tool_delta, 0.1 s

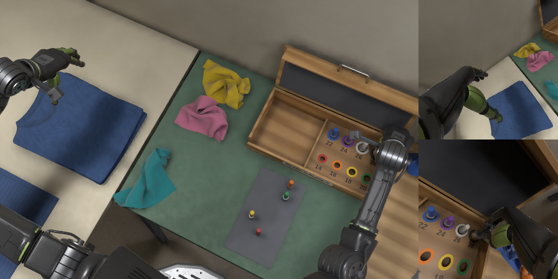R 437 1420 499, 2 100 0, 53 -1 85, 3, tips 15 38 123, 24 56 125, 6 56 125, -10 43 56, -22 42 51. L -402 1146 583, 0 100 0, -45 0 -89, 96, tips 15 12 123, 21 -106 124, 4 -106 125, -13 -107 122, -28 -104 102. Base. Camera 2371, -4 94 35, 100 4 0

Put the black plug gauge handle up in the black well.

R499500503499501500497t501513495i498492497m500492496r499500501l501499500 L500500500
